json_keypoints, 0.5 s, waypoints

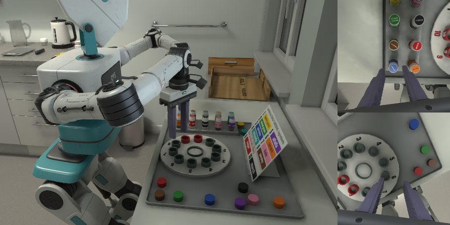R 403 -109 172, -1 0 -100, -60 -80 0, 46. L 373 250 110, -1 0 -100, 17 -98 0, 41. Base. Camera 490 -912 642, -13 89 -44, 99 14 -1
{"right": {"points": [403.2, -109.4, 291.8, 422.4, -82.5, 171.8, 382.7, -135.6, 171.8]}, "left": {"points": [374.0, 250.1, 230.3, 378.6, 219.4, 110.4, 368.0, 279.9, 110.3]}, "base": [0.0, 0.0, 0.000]}

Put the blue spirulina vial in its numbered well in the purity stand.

{"right": {"points": [488.3, -219.0, 206.2, 519.2, -206.7, 86.2, 457.3, -230.6, 86.2]}, "left": {"points": [374.1, 250.0, 230.7, 378.8, 219.4, 110.8, 368.2, 279.8, 110.7]}}
